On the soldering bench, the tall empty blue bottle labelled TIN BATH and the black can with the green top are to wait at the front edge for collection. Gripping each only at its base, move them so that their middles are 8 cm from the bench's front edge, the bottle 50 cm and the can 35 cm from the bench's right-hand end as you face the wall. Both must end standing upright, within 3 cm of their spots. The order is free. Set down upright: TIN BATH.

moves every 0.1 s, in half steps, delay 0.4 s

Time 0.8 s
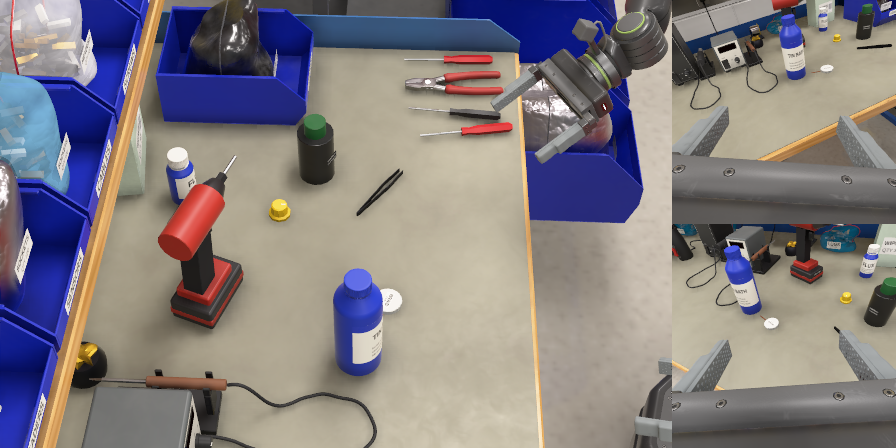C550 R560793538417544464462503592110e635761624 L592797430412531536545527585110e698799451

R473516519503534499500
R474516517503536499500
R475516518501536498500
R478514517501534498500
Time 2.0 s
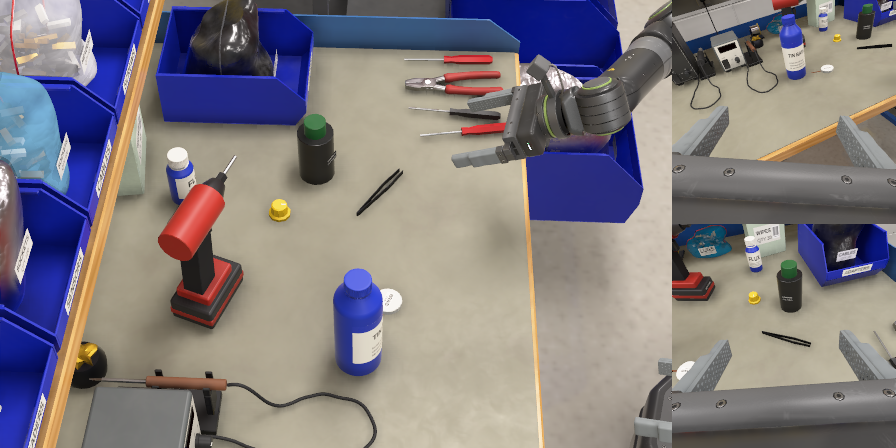C550 R544803548415547525528500596110e633792592 L592797430412531536545527585110e698799451

hold
R506496502
hold
hold
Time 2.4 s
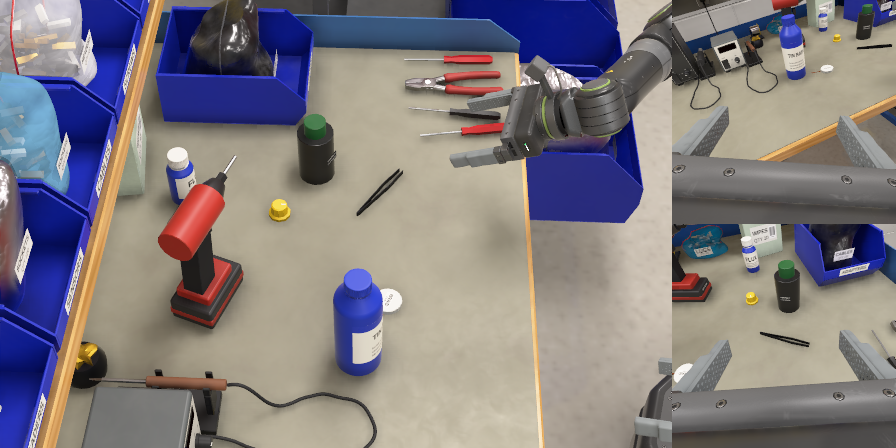C550 R544803548416547525528500596110e633792592 L592797430412531536545527585110e698799451

R500498500
R484508507
R466520514500498500500
R445534523
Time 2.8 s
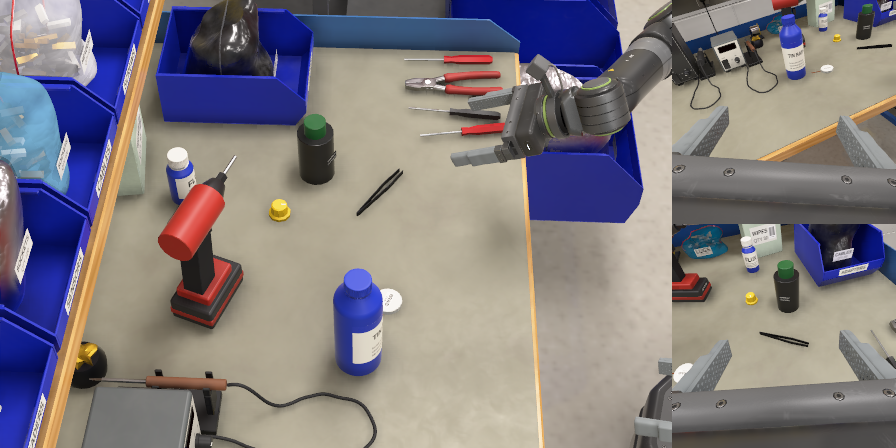C550 R544803549416547525528500596110e633792592 L592797430412531536545527585110e698799451

R427546531499496497500
R417550533
R418550531499496497500
R419550530499496497500
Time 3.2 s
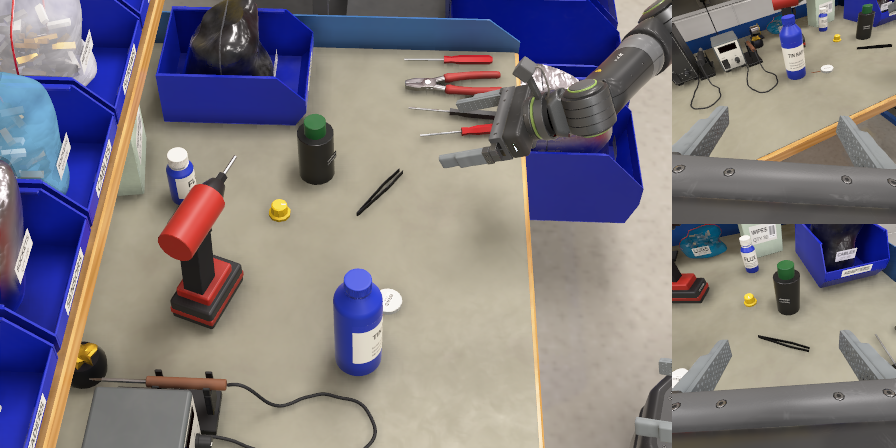C550 R536808552415547525528500596110e629789594 L592797430412531536545527585110e698799451

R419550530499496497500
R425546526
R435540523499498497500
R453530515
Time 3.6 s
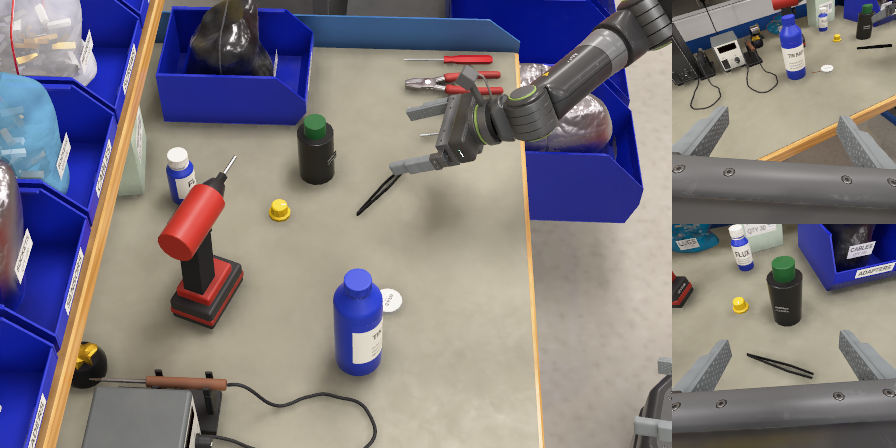C550 R517820559416549522525500597110e620785593 L592797430412531536545527585110e698799451

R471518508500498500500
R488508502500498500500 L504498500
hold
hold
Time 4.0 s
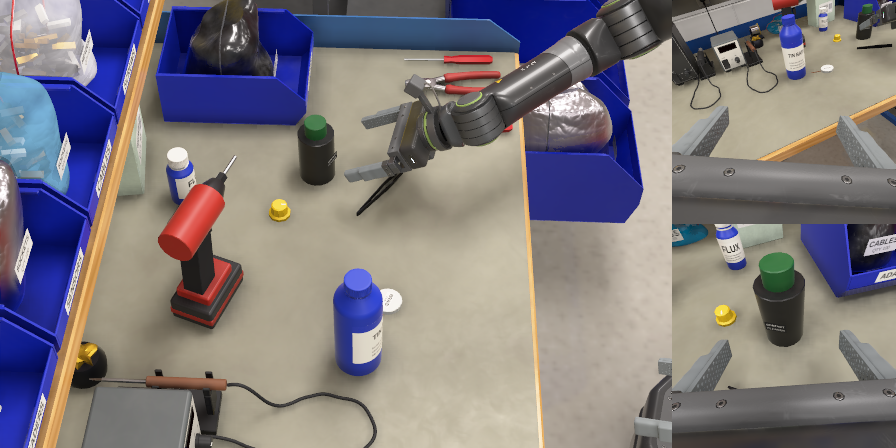C550 R502829564417551520524500597110e611784587 L592797430412532536545527585110e698799451

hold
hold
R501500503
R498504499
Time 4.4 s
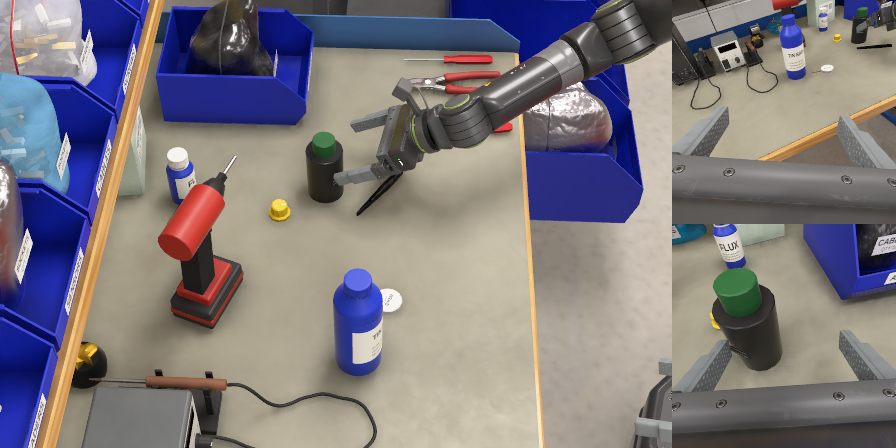C550 R500830564416551520523500597110e610784585 L592797430412531536545527585110e698799451

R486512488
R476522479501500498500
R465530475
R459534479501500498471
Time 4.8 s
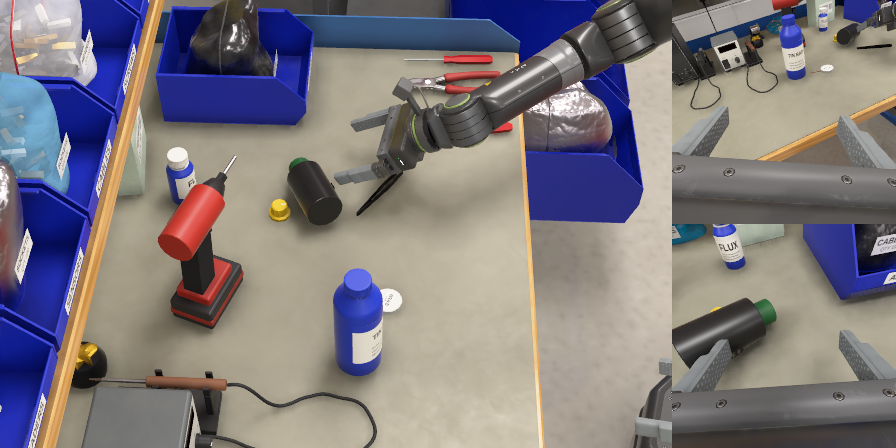C550 R499831565416551520523500597110e609784585 L592797430412531536545527585110e698799451

R463530485
R473522493
R483514500
R491504501
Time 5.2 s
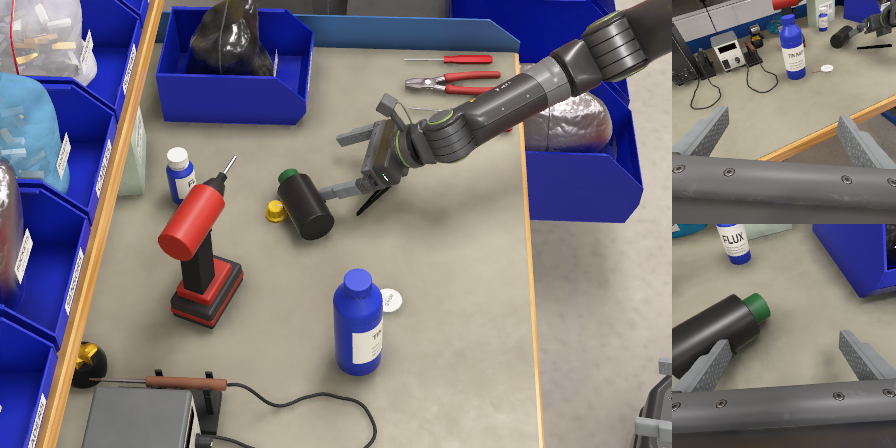C550 R491838560417552520523500597110e602785572 L592797430412531536545527585110e698799451

hold
hold
hold
hold
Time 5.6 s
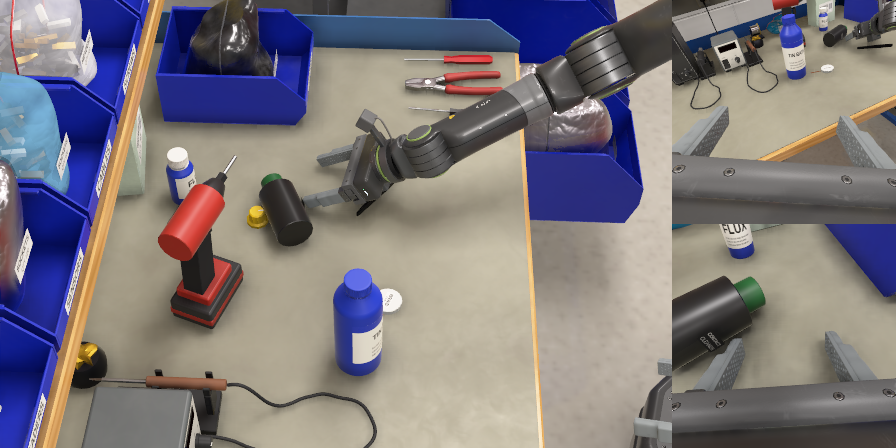C550 R486842559417552520523500597081e597782564 L592797430412532536545527585110e698799451

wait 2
R503494499
R503492499
R504494500
hold
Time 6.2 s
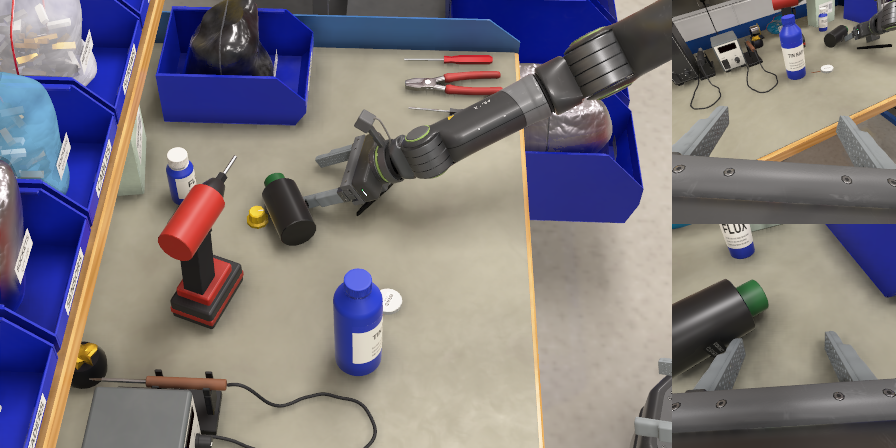C550 R486842559417552520523500597081e597782564 L592797430412531536545527585110e698799451

hold
R514480497
R523466492498502499500
R527460487491510496500
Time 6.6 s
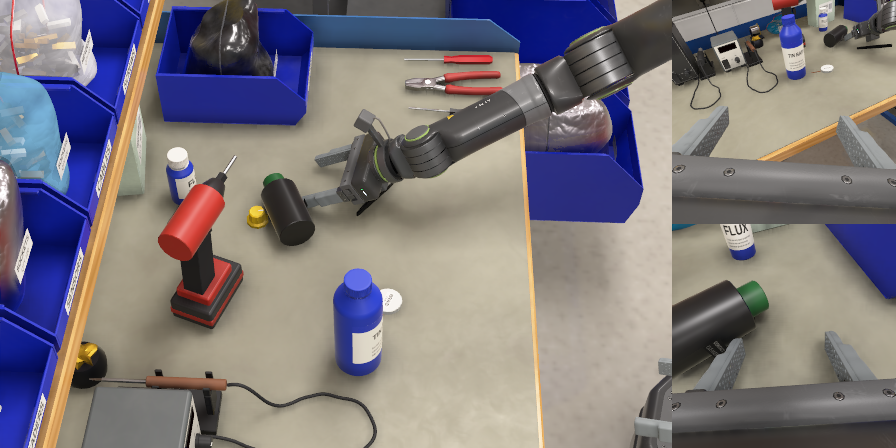C550 R486842559417552520523500597081e597782564 L592797430412531536545527585110e698799451

R526462483481516492500
R521468480477518488500
R515474478477520488500
R512476477477522488500
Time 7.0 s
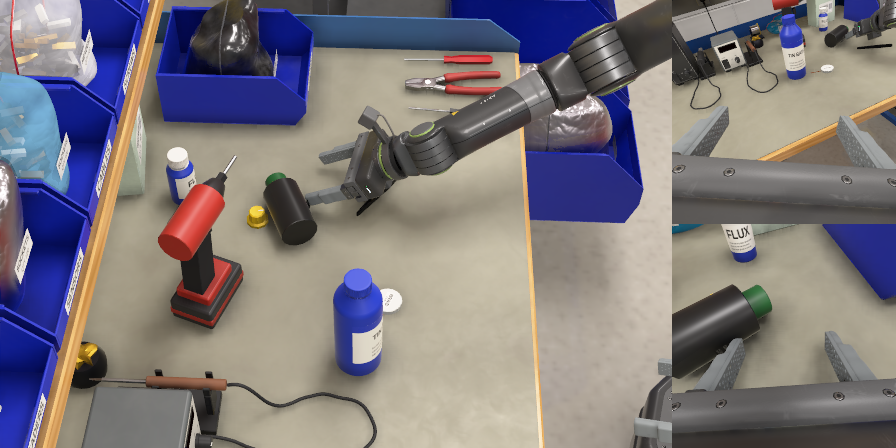C550 R489837558418553520525501597081e600784570 L592797430412531536545527585110e698799451

R510478476475522488500
R509480478477520487500
R507482477477520488491
R505482476475522488500
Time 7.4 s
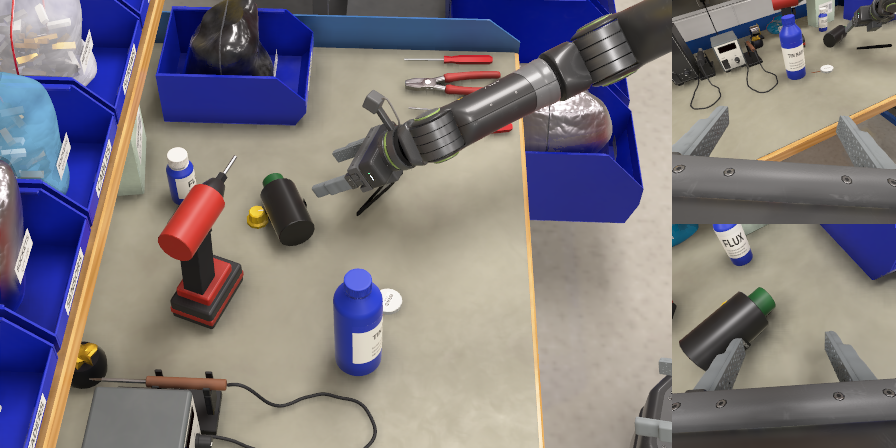C550 R493831553426563522539515591081e599782571 L592797430412531536545527585110e698799451

R505482476475522488500
R504484474477522488500
R502484473477522488500
R500484474477520487500
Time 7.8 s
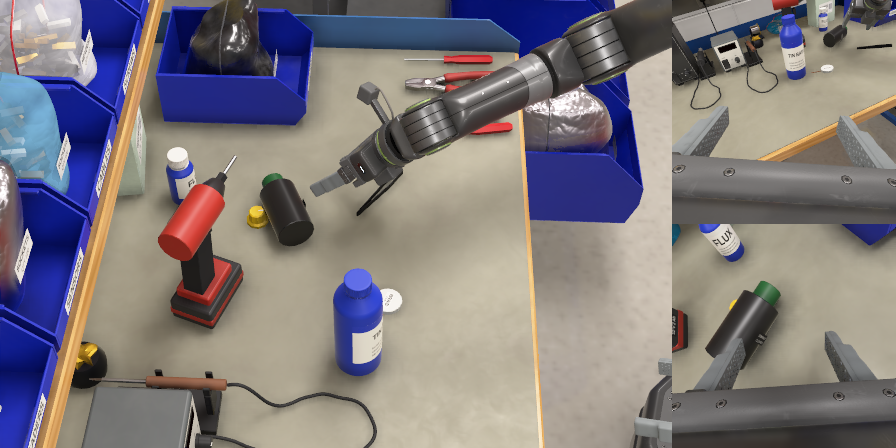C550 R494828548436574520555526579081e594779568 L592797430412531536545527585110e698799451

R498484473477520487500
R494484472475522488500
R489484474475522488500
R483484478479518489500
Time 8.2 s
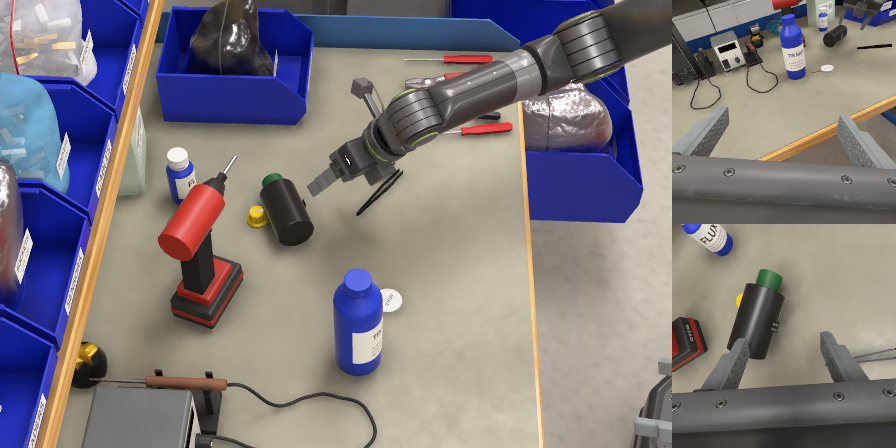C550 R494824542447583516570534562072e589774564 L592797430412531536545527585110e698799451

R480488481481516492500
R482492486487512495500
R489494491491508496500
R495496496494504498500
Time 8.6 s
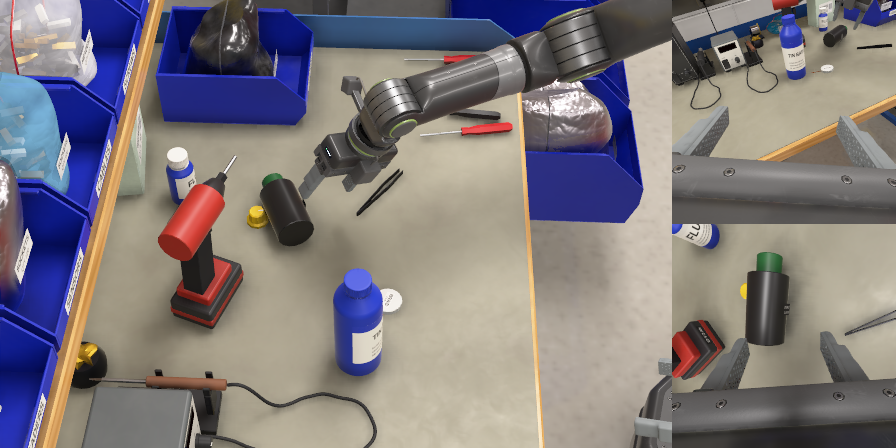C550 R491822536457590507583536543072e582767557 L592797430412531536545527585110e698799451

R502496501
hold
hold
hold
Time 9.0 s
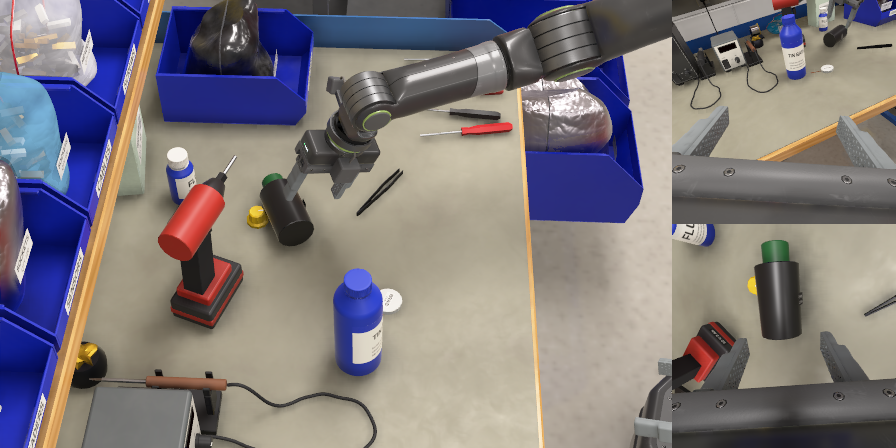C550 R486821533461592502587536533072e578761552 L592797430412531536545527585110e698799451

hold
hold
R507496499
hold
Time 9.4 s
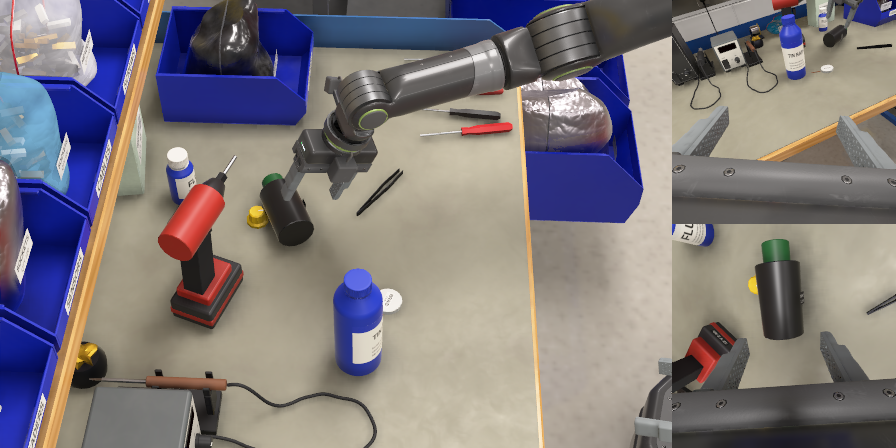C550 R486821533462592502587536533072e578761552 L592797430412531536545527585110e698799451

R506498500
hold
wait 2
R506494500 L504502500
Re495504496 L504508500e497508497
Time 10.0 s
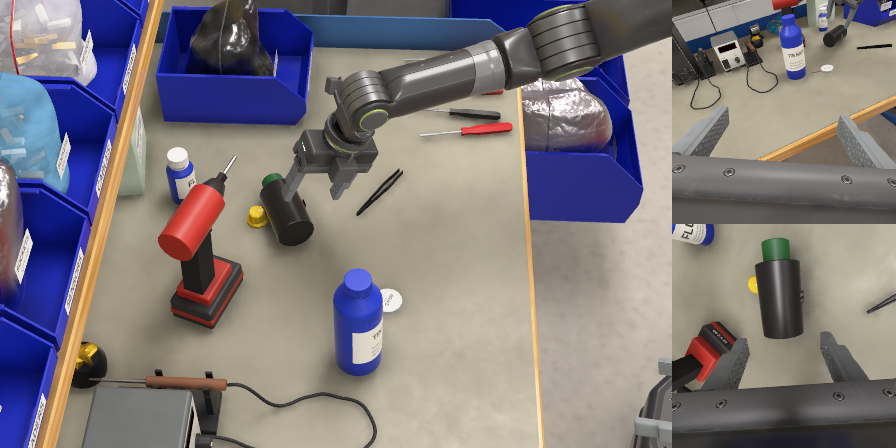C550 R486821533462592502587536533072e578762552 L592797430412531536545527585110e698799451

Re494510498 L504514502e495516496
R504496502e494514498 L502518501e495518496
Re494514498 L502520501e496520494
Re496518500 L503524499e496524494
Re496522500 L504528500e496528494
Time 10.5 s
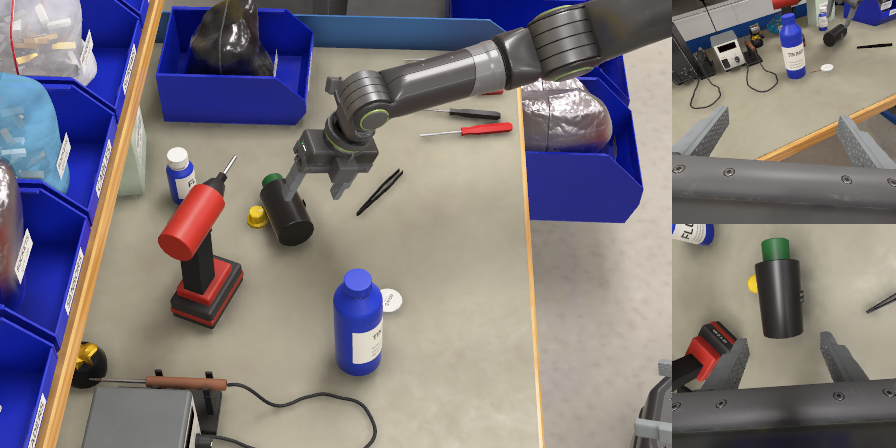C550 R487821533462592502587536533072e578764553 L592799430412531536545527585110e698801451

Re494522500 L504532500e497532497
Re494524500 L504534500e497534497
Re492524499 L502536501e495536496
Re492524499 L502538501e495538496
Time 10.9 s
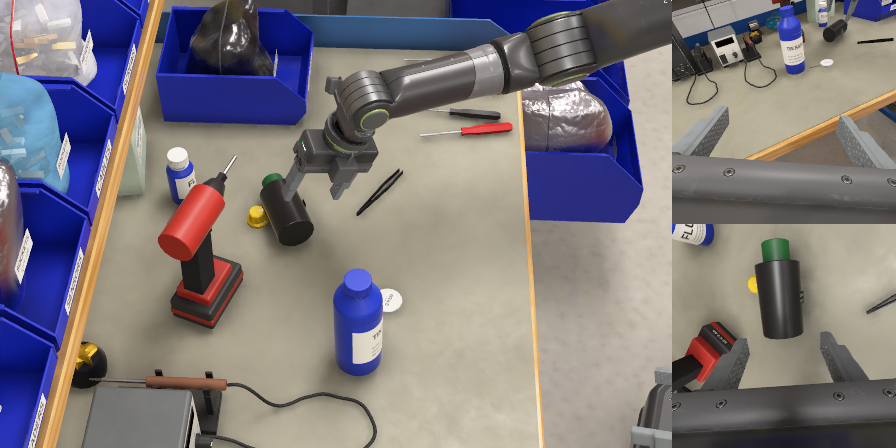C550 R486821533462592502587536533072e578769555 L592804430412531536545527585110e698807451

Re492524499 L503540499e497538497
Re493524497 L504540500e497538497
Re491524496 L504540500e497538497
Re491524496 L502540501e497538497
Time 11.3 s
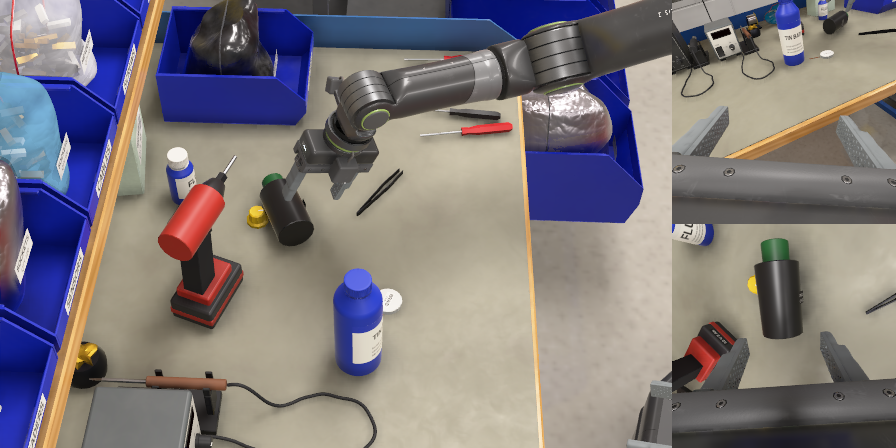C550 R486821533462592502587536533072e577775557 L592813430412531536545527585110e698815451

Re491522494 L502540501e497538497
Re491522494 L502538501e497538497
Re491522494 L504536500e497538497
Re491522494 L504534500e495538496
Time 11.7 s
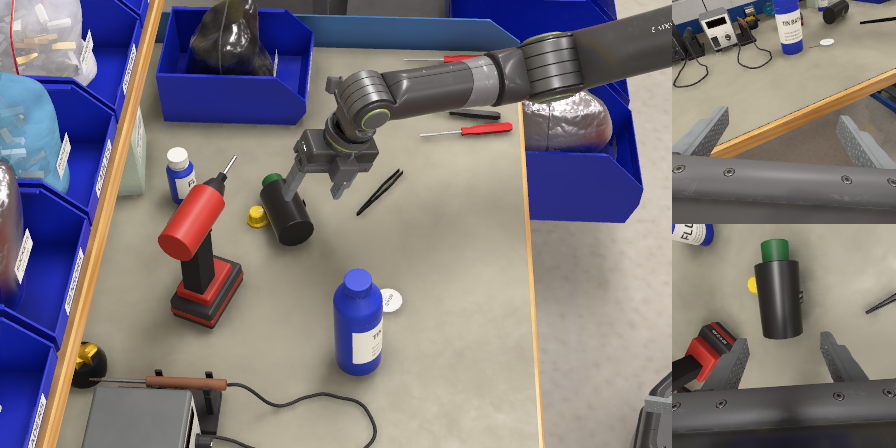C550 R486821533462592502587536533072e576781558 L592822430412531536545527585110e698824451

Re490520492 L503530499e495536496
Re493518491 L502526501e495530496
Re493514491 L502524501e497524497
R504498502e495510491 L504520500e497518497
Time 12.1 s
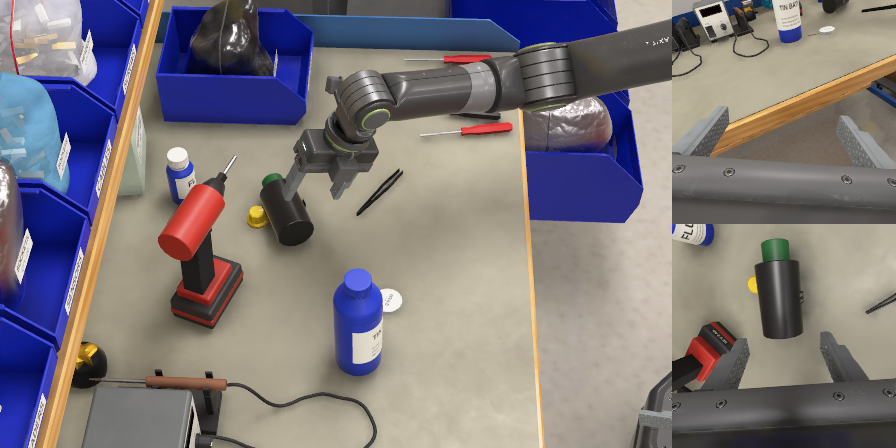C550 R486821533462592502587536533072e574786559 L592831430412531536545527585110e698833451

Re495508491 L504514500e497514497
L503510499e497510497
R504500500 L502506501
hold
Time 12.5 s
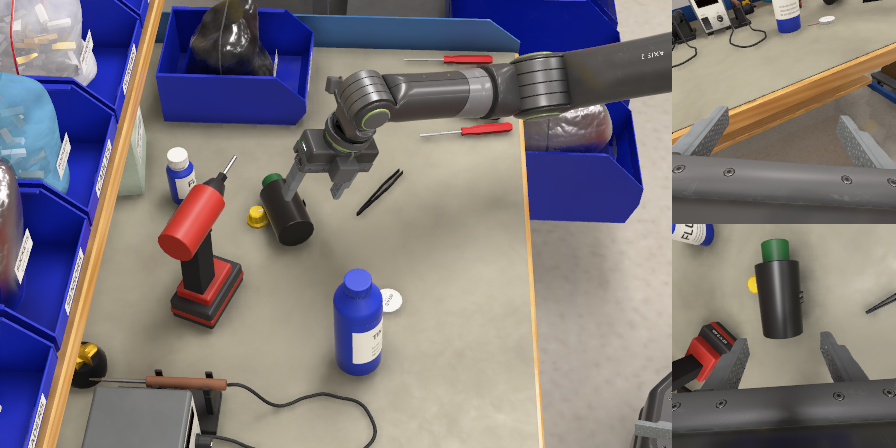C550 R486821533462592502587536533072e573790559 L592837430412531536545527585110e698840451

hold
R504498500
hold
hold
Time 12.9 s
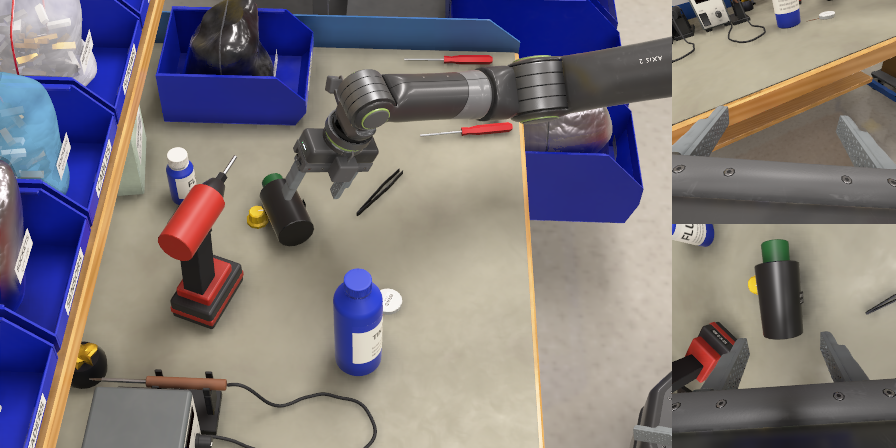C550 R486821533462592502587536533072e573791559 L592839430412531536545527585110e698841451

R496516500
R487534499
R483546500502500501500
R480548501
R481546499
R485540500
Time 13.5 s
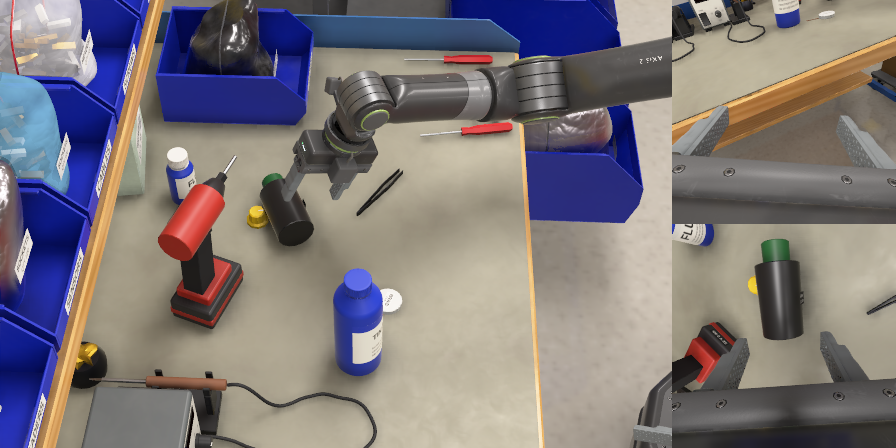C550 R485824533462592501587536533072e573791557 L592839430412531536545527585110e698841451

R491532501
R495524502
R497514501
R500508500
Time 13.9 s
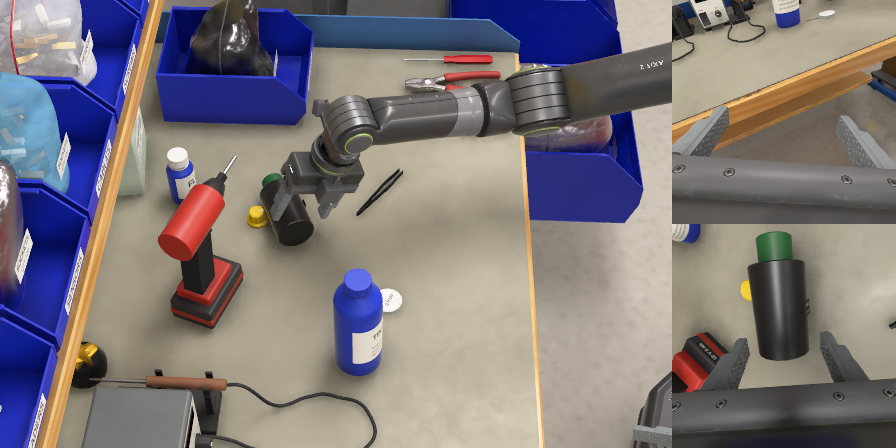C550 R480835533462592502587535533072e572790551 L592839430412531536545527585110e698841451

R503502499
hold
hold
hold
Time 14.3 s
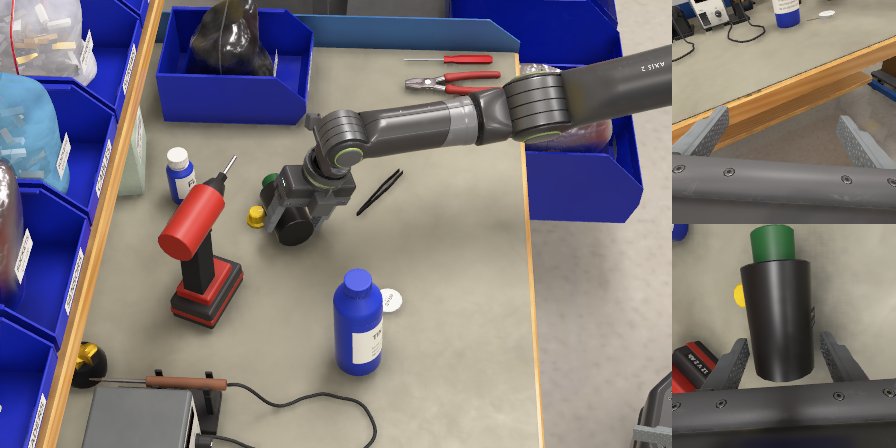C550 R478840534462592502587536533072e571788547 L592839430412531536545527585110e698841451

hold
R506496500500500500460
R506496500500500500460
R506496500500502500460
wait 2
R506498500499500502460
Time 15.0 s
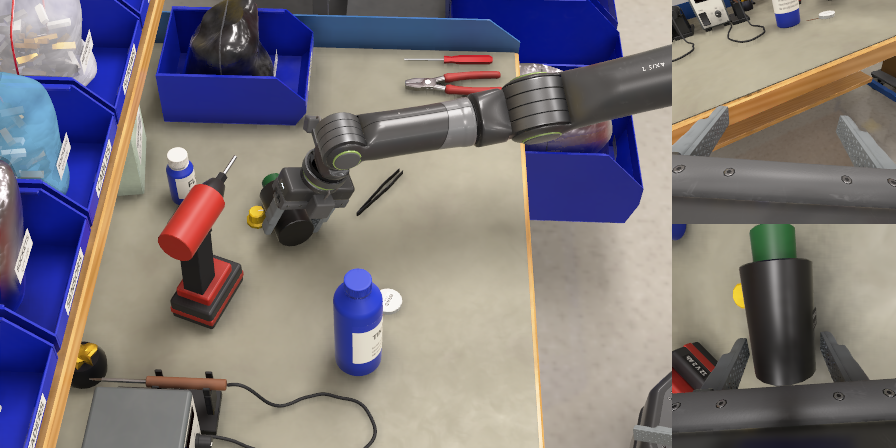C550 R477841533462592502587536533072e571788547 L592839430412531536545527585110e698841451

R506496500499500502490
R509490504500500500490
R513480505500500500490
R517470505
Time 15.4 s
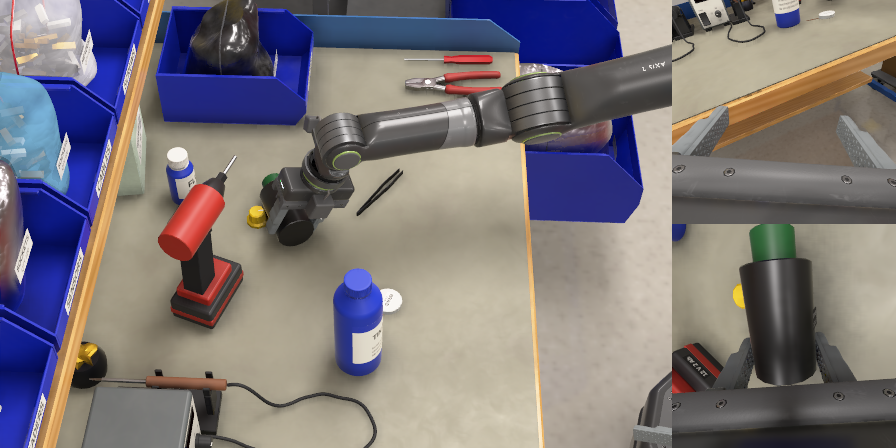C550 R477841533461592502588536532057e571789547 L592839430412531536545527585110e698841451

R521468506
R516476504
hold
hold
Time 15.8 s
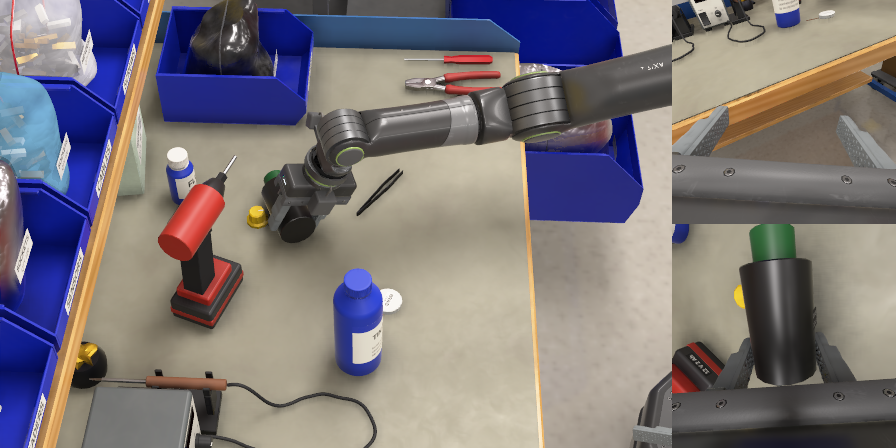C550 R479838534461592502588536532057e572791551 L592839430412531536545527585110e698841451

hold
R504496500502500501500
hold
hold
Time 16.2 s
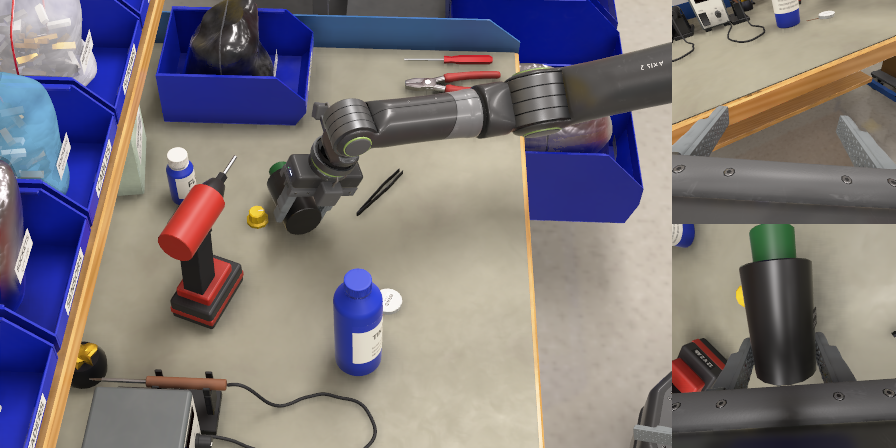C550 R481835534461592502588536532057e573792553 L592839430412531536545527585110e698841451

R526490506501498498500
R550484514502496496500
R577482523504494491500
R599484527506492485500
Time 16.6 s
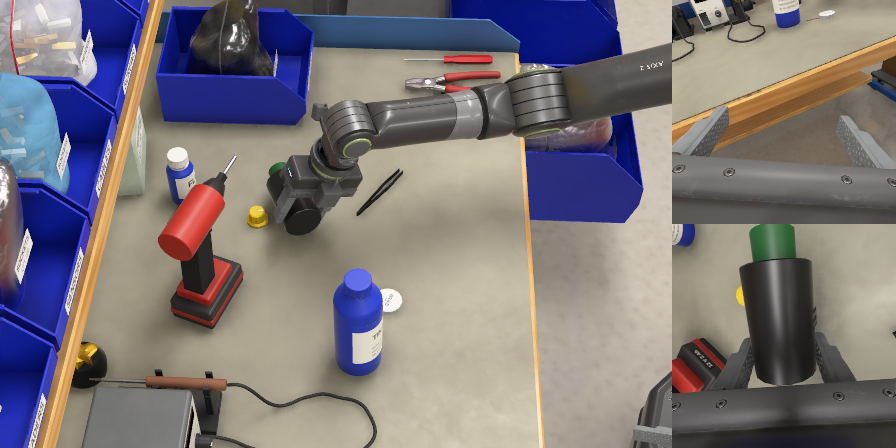C550 R480835534461592503588536532057e573792553 L592839430412531536545527585110e698841451

R609488529509490484500
R611492530510490480500
R611496530509490478500
R612498528509488478500
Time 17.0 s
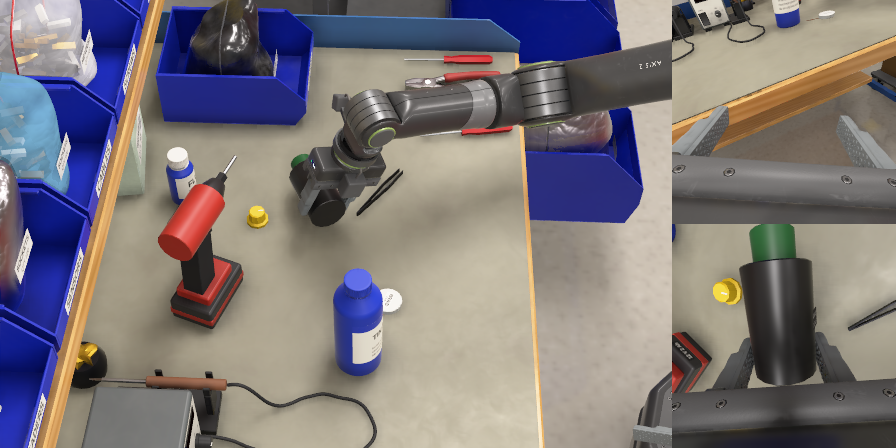C550 R496832538467594504588529537057e578798568 L592839430412531536545527585110e698841451

R611498530508488480500
R606498530508490481500
R597500527508492486500
R586504522506494490500
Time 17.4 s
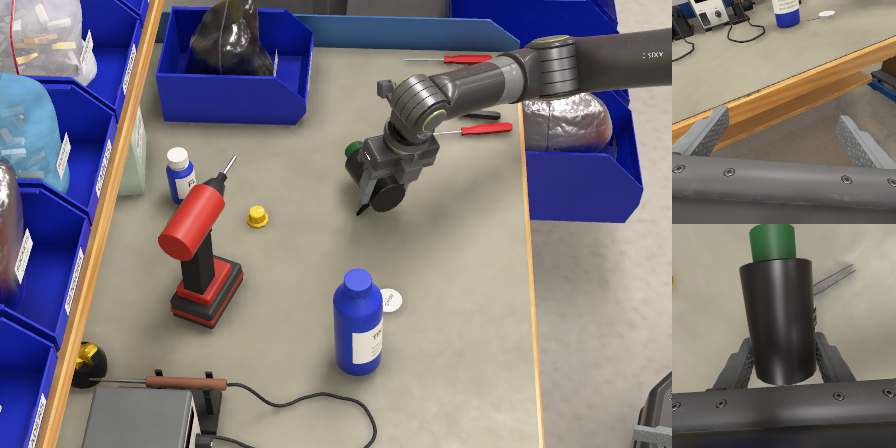C550 R520832544481598509588513546057e585799584 L592839430412531536545527585110e698841451

R572508519503498493500
R559512515
R535522510
R514528503
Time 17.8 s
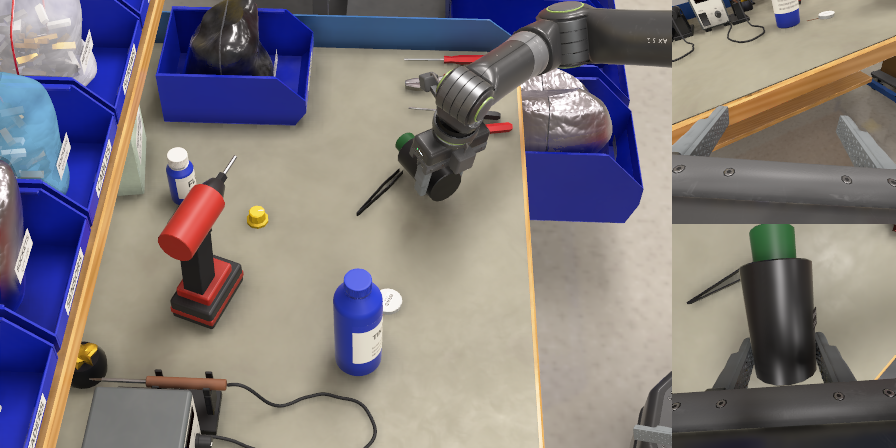C550 R541833550490599513585502552057e592795598 L592839430412531536545527585110e698841451

R504524502
R502518501
hold
hold
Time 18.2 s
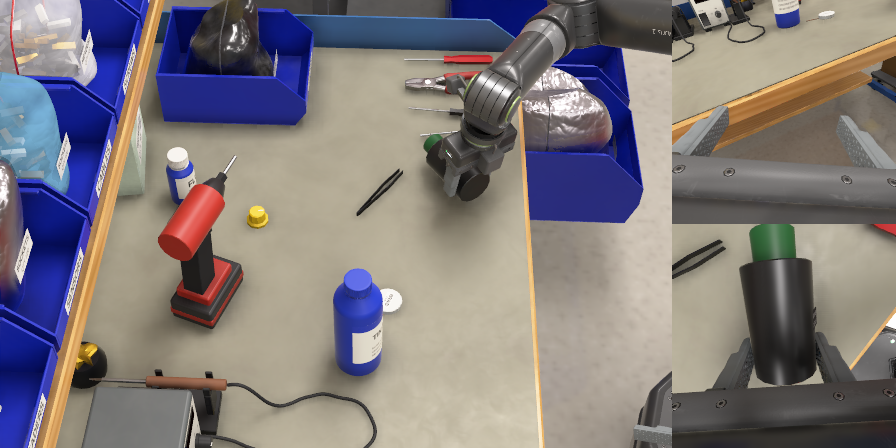C550 R549838552492599513585500552057e596794603 L592839430412531536545527585110e698841451

hold
hold
hold
hold
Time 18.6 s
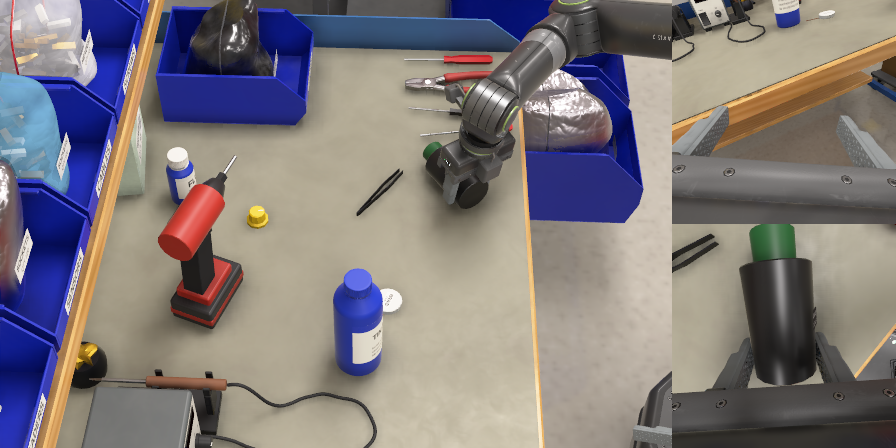C550 R549841552492599513585500552057e597796603 L592839430412531536545527585110e698841451

R502498501500498500500
R500498500
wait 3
R504498502500500500512
hold
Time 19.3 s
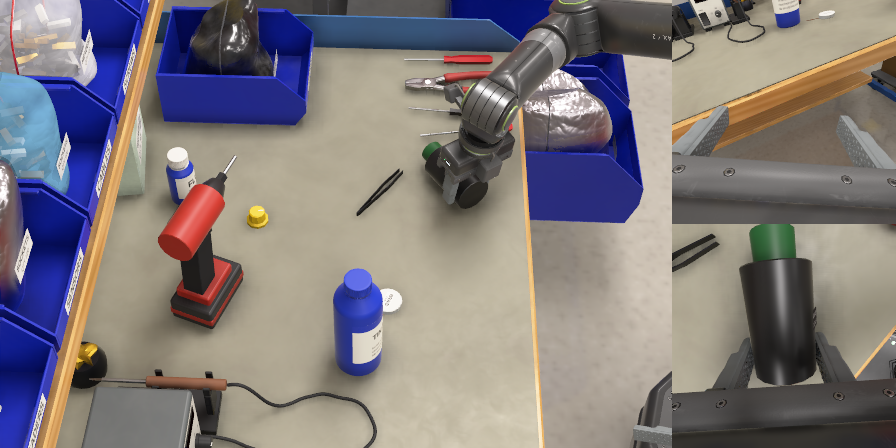C550 R548841552492599513585500553057e596796603 L592839430412531536545527585110e698841451

hold
hold
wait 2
R503498499496500498500
R503500499491500494500
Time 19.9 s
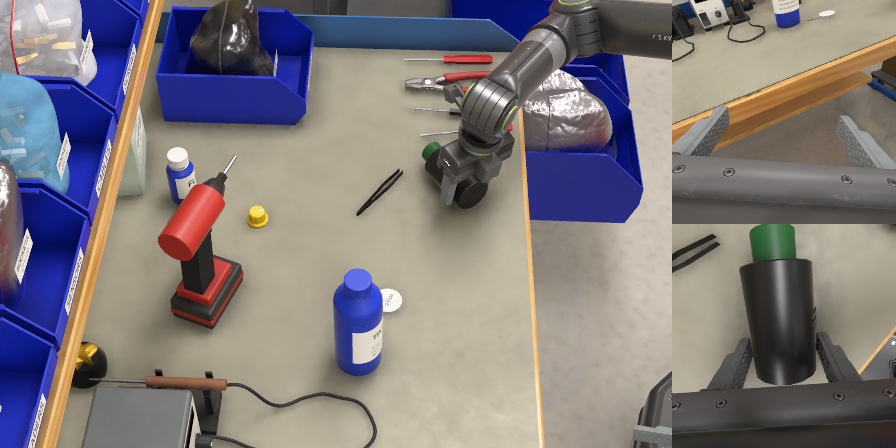C550 R548841552492599513585500553069e597796603 L592839430412531536545527585110e698841451

R504502500484500491500
R504502500476500486500
R503500499471502482500
R503500497469502481500
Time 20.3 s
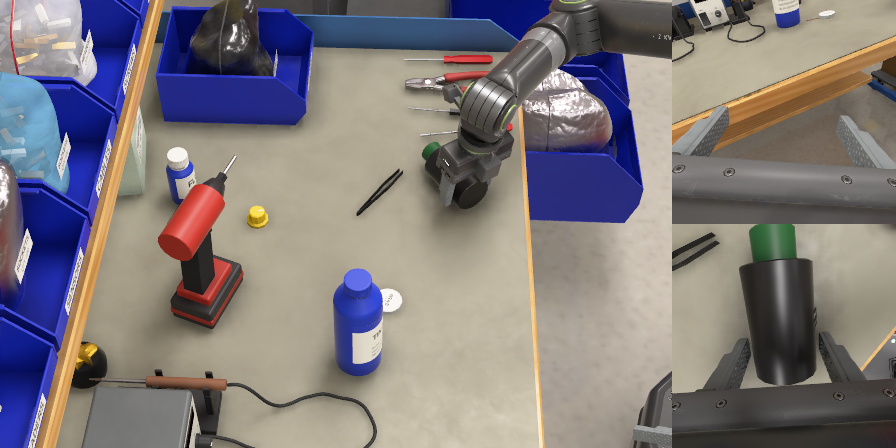C550 R548841552494599510585500553069e597795604 L592839430412531536545527585110e698841451

R505502498468500483500
R505500498468500483500
R504500500471500482500
R503500499474500483500
